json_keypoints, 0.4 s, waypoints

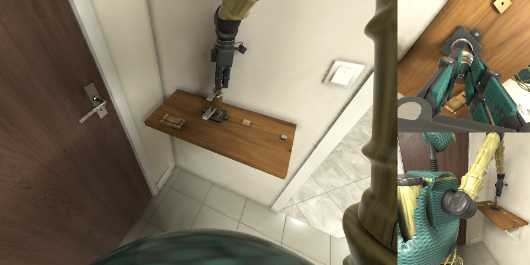R 785 -146 178, 0 0 -100, -100 4 0, 16. Base. Head -4 47. Camera 130 -6 585, 68 -5 -73, -7 -100 0
{"arm": {"points": [785.4, -146.0, 297.9, 803.2, -147.2, 177.8, 766.8, -145.7, 177.9]}, "base": [0.0, 0.0, 0.000], "head": [-0.071, 0.819]}

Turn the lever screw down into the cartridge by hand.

{"arm": {"points": [796.8, -141.3, 297.9, 808.5, -127.6, 177.8, 784.3, -154.8, 177.9]}, "base": [0.0, 0.0, -0.001], "head": [-0.072, 0.818]}
